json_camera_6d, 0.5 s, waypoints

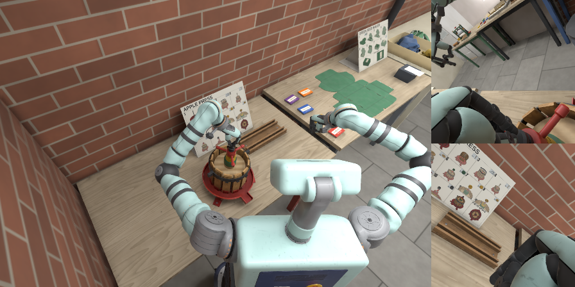R 422 -53 1057, -3 64 77, -33 -73 60, 0, tips 18 37 68, 14 40 105, 5 37 63. L 69 6 1023, -4 65 76, -100 -2 -3, 0, tips 13 -36 104, 18 -44 106, 4 -41 105. Base. Camera 1092, 3 -65 -76
{"right": {"position": [0.422, -0.053, 1.057], "rotation": [-0.943, 0.234, -0.236, -0.330, -0.730, 0.599], "gripper": 0.000, "thumb": [0.018, 0.037, 0.068], "index": [0.014, 0.040, 0.105], "middle": [0.005, 0.037, 0.063]}, "left": {"position": [0.069, 0.006, 1.023], "rotation": [0.005, 0.762, -0.648, -0.999, -0.020, -0.031], "gripper": 0.000, "thumb": [0.013, -0.036, 0.104], "index": [0.018, -0.044, 0.106], "middle": [0.004, -0.041, 0.105]}, "base": [0.000, 0.000, 0.000]}

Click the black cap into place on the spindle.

{"right": {"position": [0.422, -0.054, 1.056], "rotation": [-0.943, 0.235, -0.236, -0.332, -0.729, 0.599], "gripper": 0.000, "thumb": [0.019, 0.038, 0.068], "index": [0.014, 0.041, 0.105], "middle": [0.005, 0.037, 0.063]}, "left": {"position": [0.069, 0.010, 1.028], "rotation": [0.008, 0.764, -0.645, -1.000, -0.011, -0.026], "gripper": 0.000, "thumb": [0.013, -0.040, 0.103], "index": [0.018, -0.042, 0.105], "middle": [0.004, -0.041, 0.105]}, "base": [0.000, 0.001, -0.001]}
